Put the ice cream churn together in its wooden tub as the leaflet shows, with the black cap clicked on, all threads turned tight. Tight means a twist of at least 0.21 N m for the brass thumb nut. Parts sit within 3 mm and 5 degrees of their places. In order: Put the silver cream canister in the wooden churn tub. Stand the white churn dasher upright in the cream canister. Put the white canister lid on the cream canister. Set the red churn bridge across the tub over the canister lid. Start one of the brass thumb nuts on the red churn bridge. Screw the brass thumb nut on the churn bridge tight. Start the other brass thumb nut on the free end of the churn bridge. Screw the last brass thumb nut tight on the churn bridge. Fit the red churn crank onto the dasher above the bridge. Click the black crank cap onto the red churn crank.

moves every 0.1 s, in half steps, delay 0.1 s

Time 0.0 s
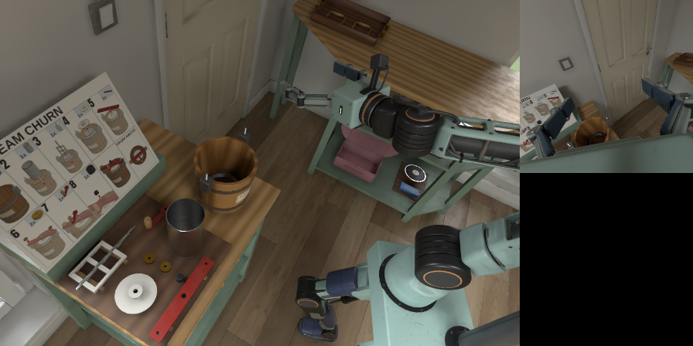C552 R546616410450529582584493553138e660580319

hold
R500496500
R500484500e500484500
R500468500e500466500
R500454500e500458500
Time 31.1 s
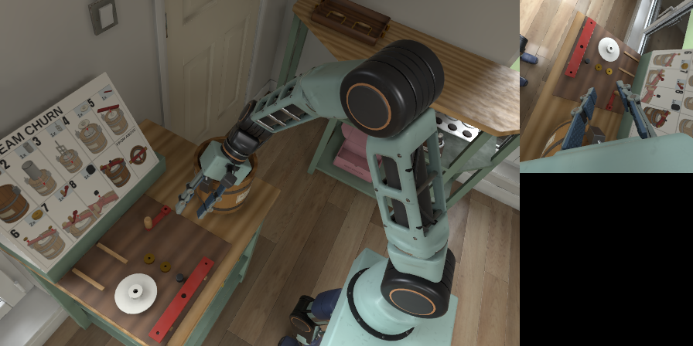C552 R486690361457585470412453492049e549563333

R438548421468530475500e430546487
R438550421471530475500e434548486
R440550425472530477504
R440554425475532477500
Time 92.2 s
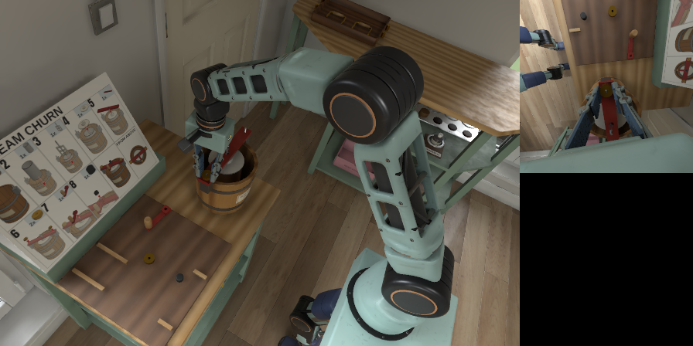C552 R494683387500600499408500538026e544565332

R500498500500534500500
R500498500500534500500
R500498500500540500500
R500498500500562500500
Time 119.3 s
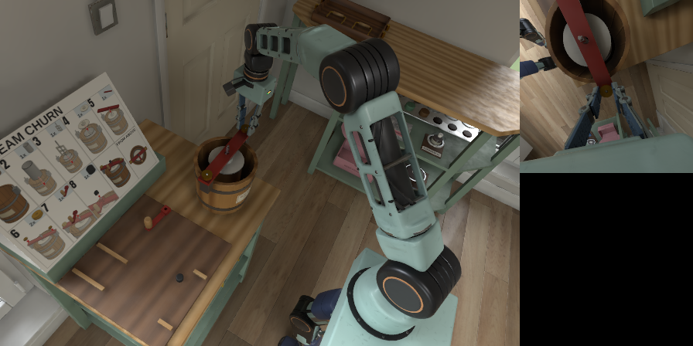C552 R519683433500600499426500567026e549577358

R499498499500606500500
R499498499500608500500
R499498499500608500500
R499498499500608500500
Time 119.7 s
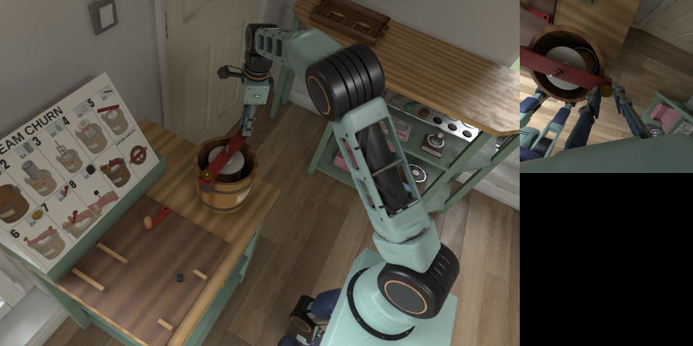C552 R519683433500600500496500600026e544579355

R499498499500608500500
R499498499500606500500
R499498499500604500500
R499498499500584500500
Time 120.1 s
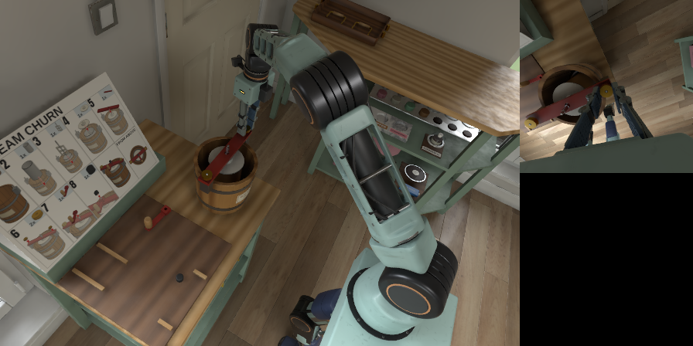C552 R519683433500600500570500572026e538581353

R499498499500560500512
R500498500500532500500
R500496500500506500500
R501500499499478499500
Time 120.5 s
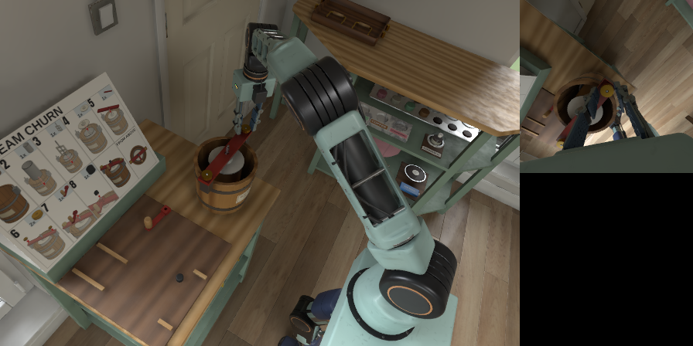C552 R518682432500600500591500541038e535583351

R500502500499452499500
R500502500500426500500
R503500500500404500500
R503500500500394500500
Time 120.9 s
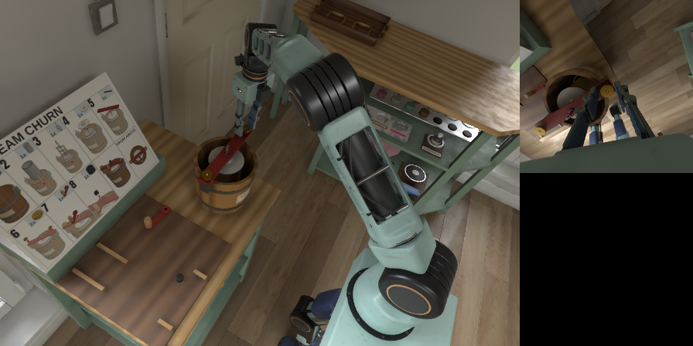C552 R518683432500600500565500576038e537582352

R501500501500394500500
R500500500500394500500
R500498500500394500500
R500498500500394500500
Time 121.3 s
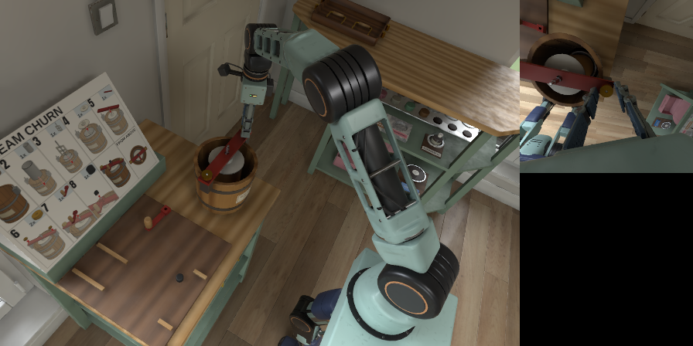C552 R519682432500600500490500600038e542579355

R500500500500394500500
R500500500500392500500
R500500500500392500500
R500500500499394499500
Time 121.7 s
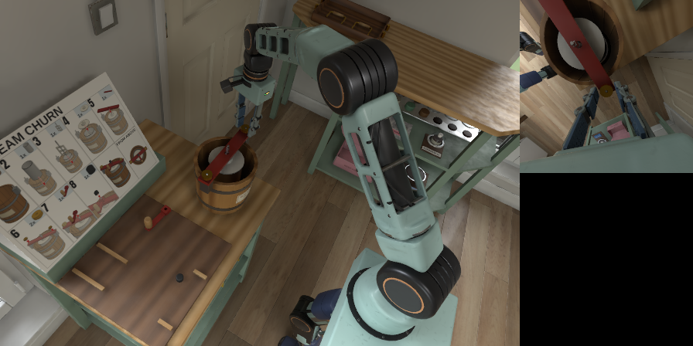C552 R519682432500600500421500562038e548577357

R500500500499394499500
R500500500499394501500
R500500500499394501500
R500500500500394500500
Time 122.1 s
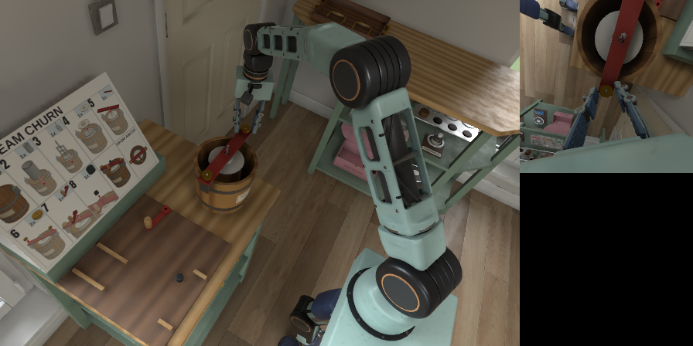C552 R519682432500600499400500496038e553576360

R500500500500392500500
R500500500500394500500
R501500501500394500500
R500500500500394500500
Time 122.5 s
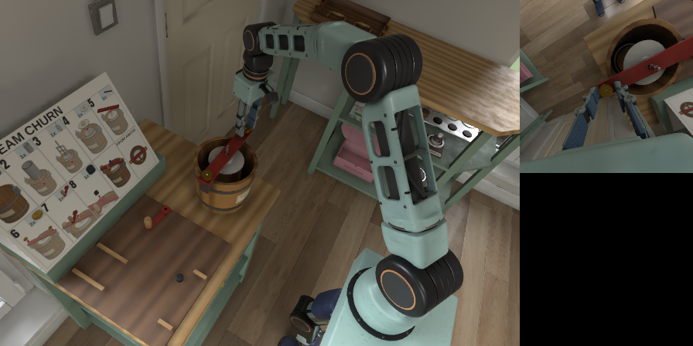C552 R519682432500600500442500419038e558575363

R500500500500394500500
R500502500500394500500
R500502500500392500500
R500500500500392500500
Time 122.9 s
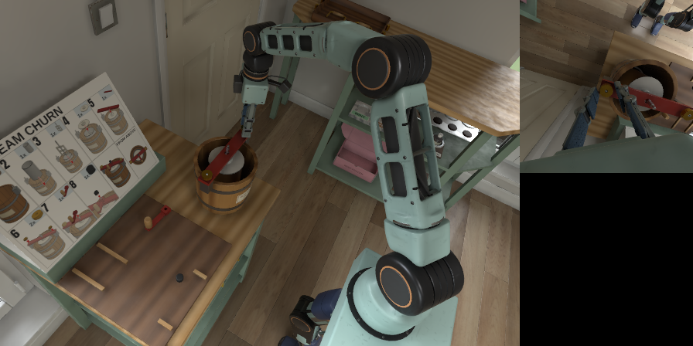C552 R519682432500600500519500402038e563576366

R500500500500394500500
R500500500500394500500
R500500500500392500500
R500500500500394500500
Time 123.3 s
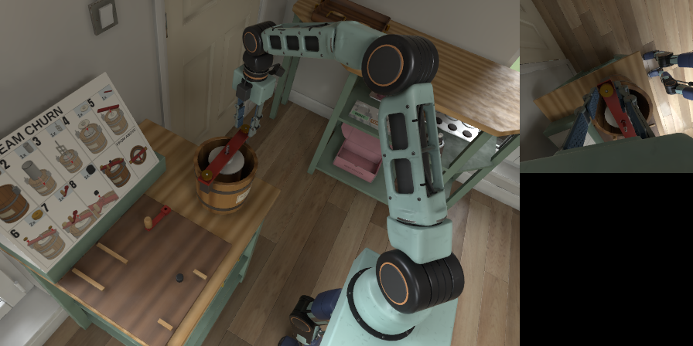C552 R518682433500600500584500446038e569577369

R500500500500392500500
R500500500500392500500
R500500500500398500500
R500502500500416500500
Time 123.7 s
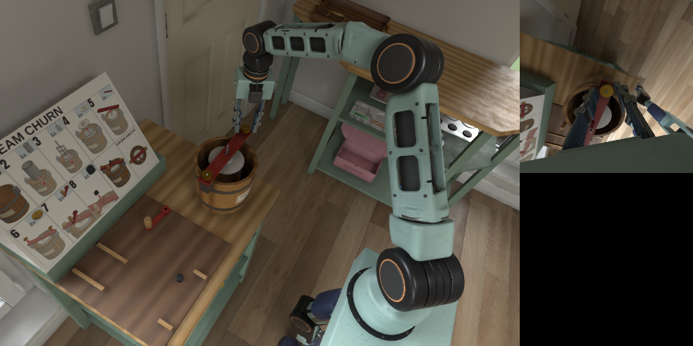C552 R519682433500600500597500524038e574579373

R500500500500440500500
R500500500500468500500
R500500500500490500500
hold
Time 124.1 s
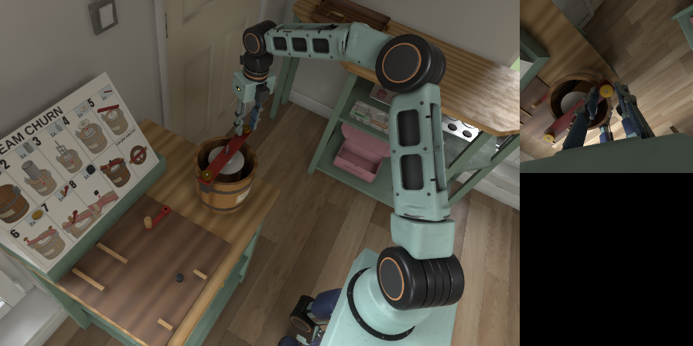C552 R519682433500600500582500558038e577580375

R500500500500500500500
hold
R500500500500500500478
hold
R500500500500504500500
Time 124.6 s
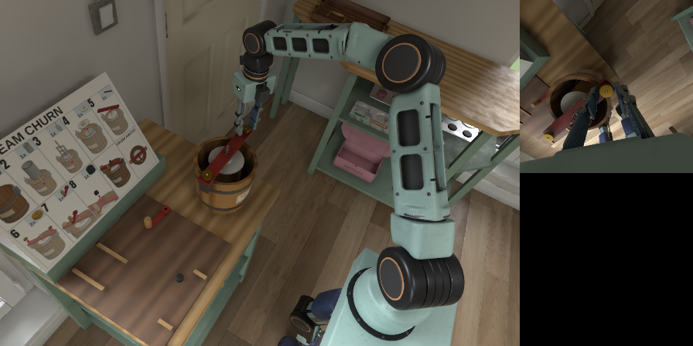C552 R519682433500600500581500558032e577580375

R500500500500524500500
R500500500500548500500
R500500500500574500500
R500500500500596500500
